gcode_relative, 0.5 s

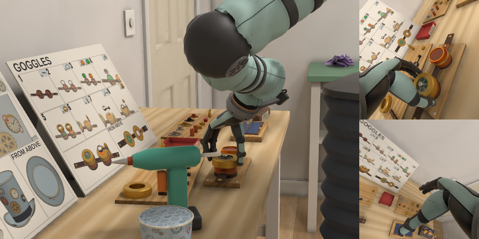R 405 2 406, 0 0 -100, 100 0 0, 81, tips 13 -10 103, 18 89 104, 3 90 105. L 334 171 50, -1 -1 -100, -99 10 1, 57, tips 13 -4 104, 20 -74 105, 5 -74 105. Camera -214 1082 374, 57 -79 -22, -81 -58 -3

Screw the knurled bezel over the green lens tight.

T1 G91 G1 X0.1 Y-0.7 Z0.0
T2 G91 G1 X-0.1 Y0.9 Z0.4 A0.0 B0.2 C33.6 S35.8
T2 M100 (thumb) 0.1 -5.8 0.0
T2 M100 (index) 0.0 6.1 0.0
T2 M100 (middle) 0.0 5.2 0.0
